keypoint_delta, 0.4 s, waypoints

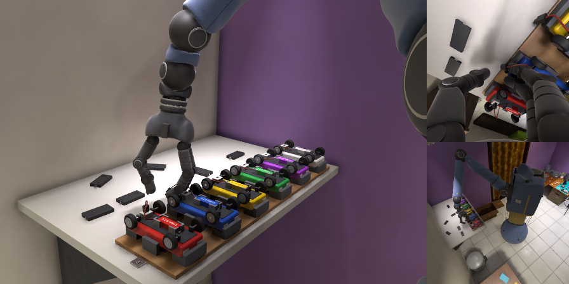R -106 364 771, -12 98 -17, 98 9 -16, 31, tips 0 -27 176, 15 29 179, -15 24 178. Base. Camera 1231, 1 31 95, 100 -3 0

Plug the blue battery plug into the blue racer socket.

R494497506487498504509501500t500500500i500501500m500520503 B500500500
